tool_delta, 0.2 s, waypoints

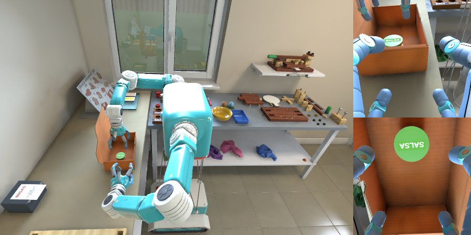R -290 754 791, 0 100 0, -76 0 65, 102, tips 0 -58 123, 57 0 123, 0 57 123, -57 0 123. L -221 754 592, -8 25 96, 72 -65 23, 80, tips 0 47 123, 46 0 123, 0 -46 123, -46 0 123. Base. Camera 877, 3 58 81, 100 -5 0

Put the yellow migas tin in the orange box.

R462541498500500511502t500499500i501500500m500502500r498500500 L500500500500500500501t500499499i500500500m500500500r501500500
